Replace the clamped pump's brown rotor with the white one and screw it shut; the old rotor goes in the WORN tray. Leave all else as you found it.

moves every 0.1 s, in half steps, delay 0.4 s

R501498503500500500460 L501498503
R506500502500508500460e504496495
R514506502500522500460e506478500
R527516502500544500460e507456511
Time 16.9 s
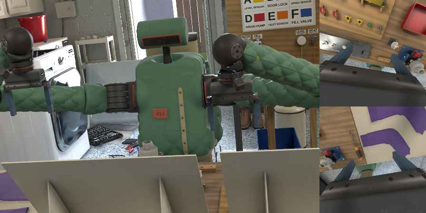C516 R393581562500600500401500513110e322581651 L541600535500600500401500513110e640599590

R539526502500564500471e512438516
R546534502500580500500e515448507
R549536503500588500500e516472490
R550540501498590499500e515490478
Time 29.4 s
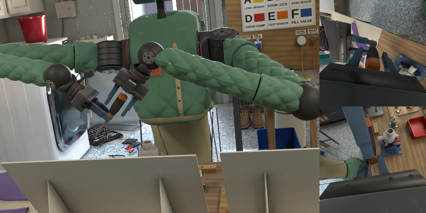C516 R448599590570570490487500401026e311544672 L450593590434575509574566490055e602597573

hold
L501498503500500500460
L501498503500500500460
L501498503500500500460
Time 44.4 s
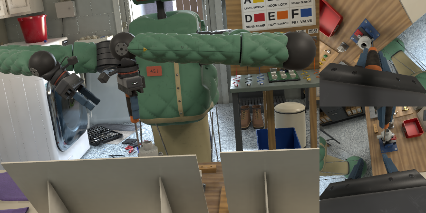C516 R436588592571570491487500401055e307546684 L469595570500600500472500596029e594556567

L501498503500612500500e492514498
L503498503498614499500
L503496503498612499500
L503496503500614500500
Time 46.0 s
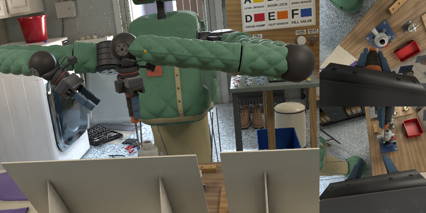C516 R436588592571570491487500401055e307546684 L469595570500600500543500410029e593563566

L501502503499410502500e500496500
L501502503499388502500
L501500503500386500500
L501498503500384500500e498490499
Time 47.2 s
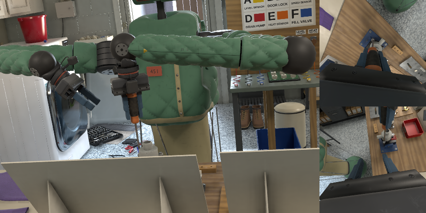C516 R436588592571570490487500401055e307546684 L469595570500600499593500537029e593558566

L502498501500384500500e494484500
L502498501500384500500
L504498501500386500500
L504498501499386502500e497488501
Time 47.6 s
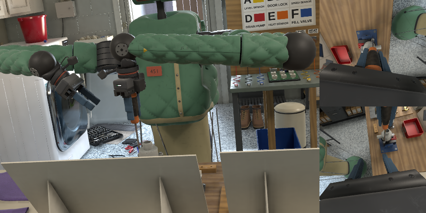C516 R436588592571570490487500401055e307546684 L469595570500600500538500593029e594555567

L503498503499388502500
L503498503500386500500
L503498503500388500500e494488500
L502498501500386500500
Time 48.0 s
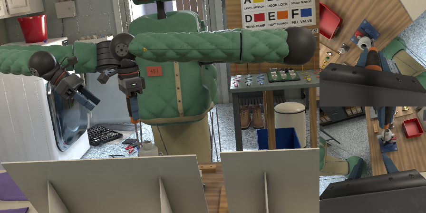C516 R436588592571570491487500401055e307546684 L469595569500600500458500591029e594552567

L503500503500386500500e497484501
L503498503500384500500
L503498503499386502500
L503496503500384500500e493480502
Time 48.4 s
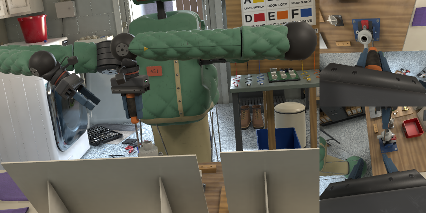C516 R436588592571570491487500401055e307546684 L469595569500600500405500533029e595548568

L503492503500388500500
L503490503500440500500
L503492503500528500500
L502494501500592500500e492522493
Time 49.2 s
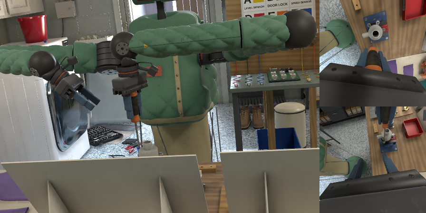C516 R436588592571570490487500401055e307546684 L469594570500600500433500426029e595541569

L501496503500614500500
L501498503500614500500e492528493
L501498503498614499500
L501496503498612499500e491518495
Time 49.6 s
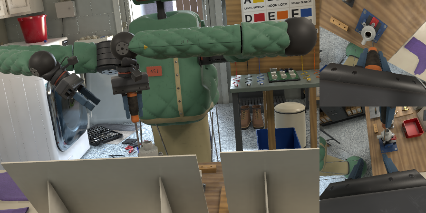C516 R436588591571570491487500401055e307546684 L469594569500600500400500496029e595546568

L501498503500614500500
L501496503500616500500
L501498503500616500500e491524495
L501496503500616500500
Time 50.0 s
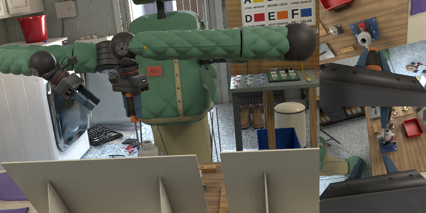C516 R436588592571570490487500401055e307546684 L469594569500600500428500569029e595550567

L503496503500614500500
L503496503498614499500e495520496
L503498503498616499500
L501498503500616500500e489518496
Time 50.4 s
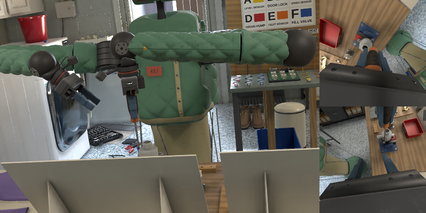C516 R436588592571570490487500401055e307546684 L469594570500600500500500600029e594554567

L503498503500614500500
L503496503500612500500
L503496503498614499500e490516497
L503498503500614500500
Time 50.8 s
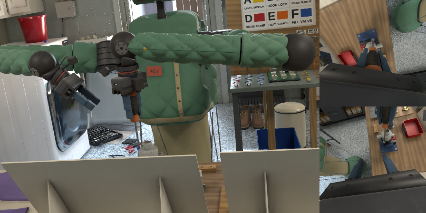C516 R436588592571570490487500401055e307546684 L469594570500600499572501569029e594557566

L503496503500614500500e492516498
L504498501500612500500
L504496501500614500500e494512498
L504498501500590500500
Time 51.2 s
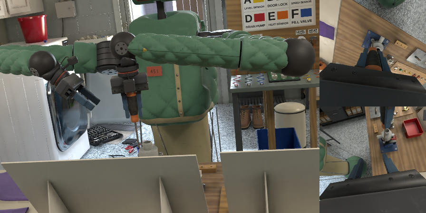C516 R436588592571570490487500401055e307546684 L469594570500600500600500495029e593560566

L501500503500506500500
L501504503499428502500
L501504503499392502500e500496500
L501500503499386502500
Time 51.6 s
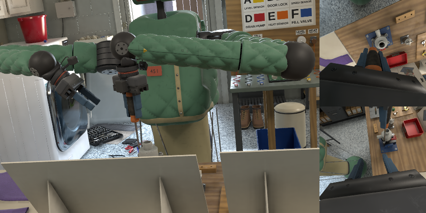C516 R436588592571570491487500401055e307546684 L469595570500600500565500424029e593562566

L501498503500386500500
L501498503500386500500
L502498501500388500500e498490499
L502498501499386502500
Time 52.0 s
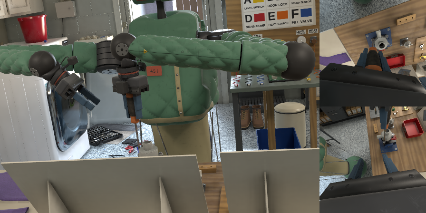C516 R436588592571570491487500401055e307546684 L469595570500600500583500445029e593562566

L502498501499384502500
L502498501500386500500e498490499
L502498501500386500500
L502498501500386500500
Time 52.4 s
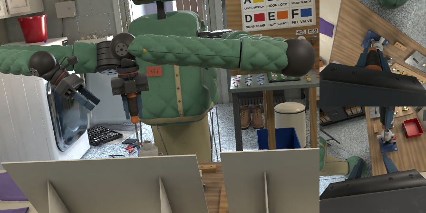C516 R436588591571570491487500401055e307546684 L469595570500600499598500521029e593560566

L502498501500386500500
L502498501500384500500e500488500
L504498501499384502500
L503498503499386502500
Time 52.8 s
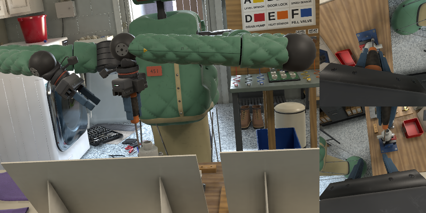C516 R436588592571570491487500401055e307546684 L469595570500600500552500586029e594556567

L503498503500384500500e494488500
L501498503500386500500
L502498501500386500500
L504498501500386500500e496488501
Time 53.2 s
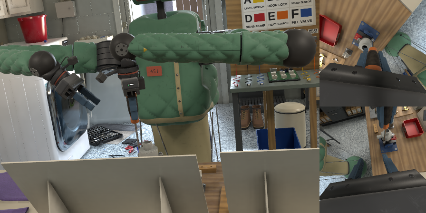C516 R436588592571570491487500401055e307546684 L469595569500600500474500597029e594553567

L504498501499386502500
L503500503499386502500e499484502
L503498503500388500500
L503498503500388500500
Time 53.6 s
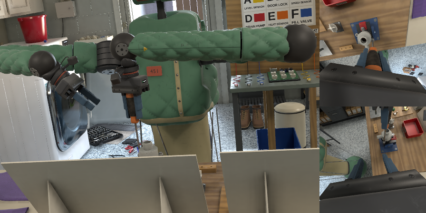C516 R436588592571570490487500401055e307546684 L469595570500600500412500548029e595550567

L503498503500384500500
L503500503500386500500e493480502
L503500503500420500500
L503500503500464500500
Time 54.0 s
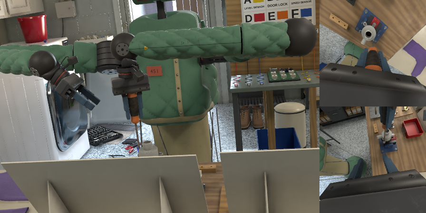C516 R436588592571570490487500401055e307546684 L469595570500600500405500470029e595546568

hold
hold
L501494503
L501492503500508500500
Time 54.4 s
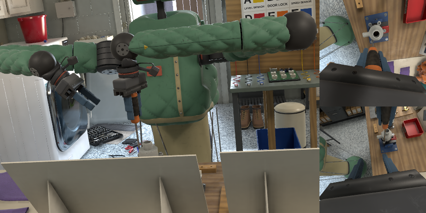C516 R436588592571570490487500401055e307546684 L469595570500600500449500414029e596541569

L501490503500546500500
L503494503500586500500
L504496501500608500500
L502496501500614500500e494524494
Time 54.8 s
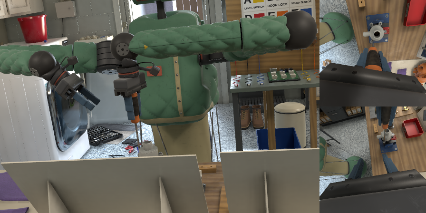C516 R436588591571570491487500401055e307546684 L469595570500600500452500412029e595541569

L502496501500614500500
L501496503500614500500
L501498503500616500500e492528493
L502498501500616500500
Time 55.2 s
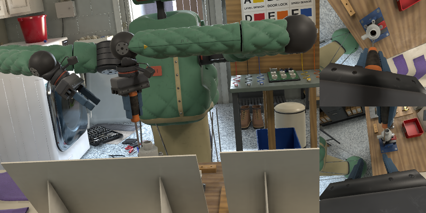C516 R436588592571570490487500401055e307546684 L469594570500600500416500446029e595545568

L502496501498612499500
L501498503500614500500e491522495
L501496503500616500500
L501496503500616500500
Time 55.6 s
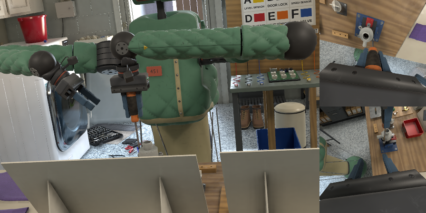C516 R436588592571570490487500401055e307546684 L469594570500600500403500525029e595549568

L501496503498612499500e491522495
L501498503498616499500
L501498503500612500500
L501498503500616500500e495522496
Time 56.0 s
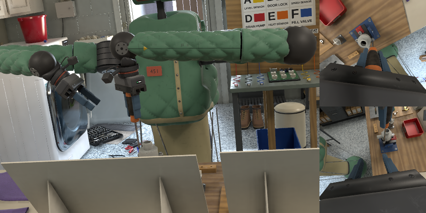C516 R436588592571570491487500401055e307546684 L469594569500600500451500587029e594552567

L503498503500614500500
L503496503500614500500
L503496503500616500500e490518497
L501496503498616499500
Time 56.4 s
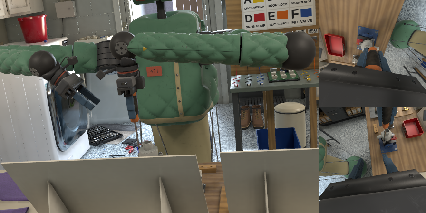C516 R436588592571570490487500401055e307546684 L469594570500600499528501596029e594556567

L503498503498616499500
L503498503500616500500e492516498
L503496503500612500500
L503496503500614500500
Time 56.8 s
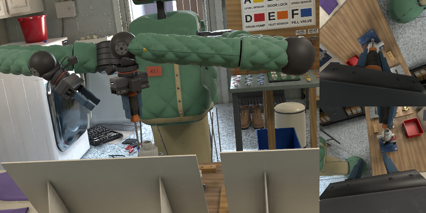C516 R436588592571570491487500401055e307546684 L469594570500600500589500546029e593559566

L503498503500614500500
L504496501500616500500e494516498
L504500501500558500500
L503504503500472500500
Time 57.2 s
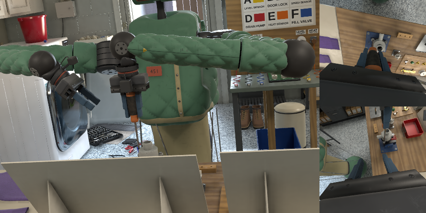C516 R436588592571570490487500401055e307546684 L469594570500600499594500467029e593561566

L501504503500408500500
L501500503500388500500e496496499
L501500503500384500500
L501500503499386502500e500492500
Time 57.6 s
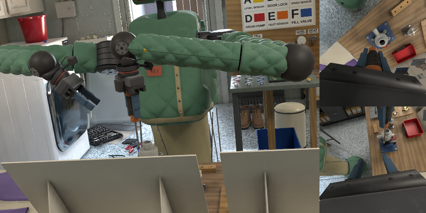C516 R436588592571570491487500401055e307546684 L469594570500600500553500415029e593564566

L502498501499384502500
L502498501499386502500
L500498500500388500500e496492499
L502498501500388500500
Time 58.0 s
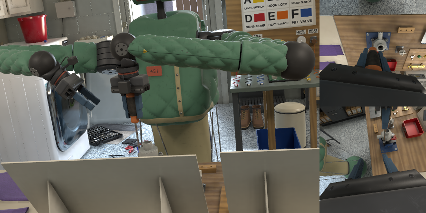C516 R436588592571570490487500401055e307546684 L469595570500600500595500469029e593562566

L502500501500386500500
L502498501499384502500e500492500
L502498501499388502500
L502498501499386502500
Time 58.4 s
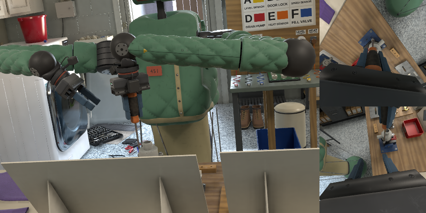C516 R436588592571570491487500401055e307546684 L469595570500600500588500548029e593560566

L502500501500384500500e500490500
L502500501500386500500
L503500503500386500500
L503498503497384501500e497486501
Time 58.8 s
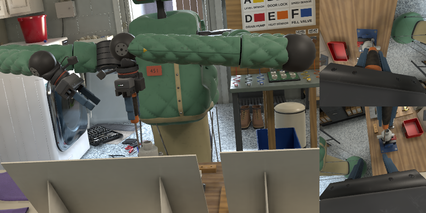C516 R436587592571570490487500401055e307546684 L469595570500600500526500597029e594557567

L504500501499386502500
L504500501499386502500
L503500503500386500500e494488500
L503500503500386500500
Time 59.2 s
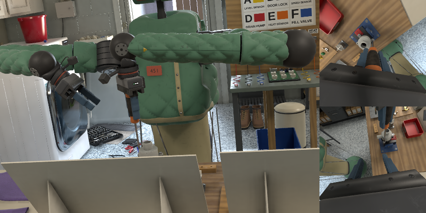C516 R436588592571570490487500401055e307546684 L469595569500600500448500585029e594554567

L503500503500386500500
L503500503500386500500e496486501
L503498503500384500500
L503494503500386500500
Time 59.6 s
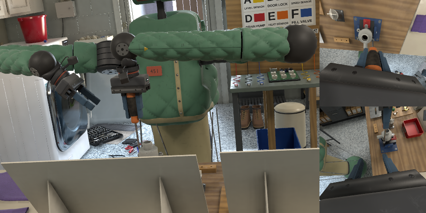C516 R436588592571570490487500401055e307546684 L469595569500600500402500521029e595550568

L501490503500412500500
L501490503500492500500e494498498
L501494503498570499500e493512496
L503496503498608499500
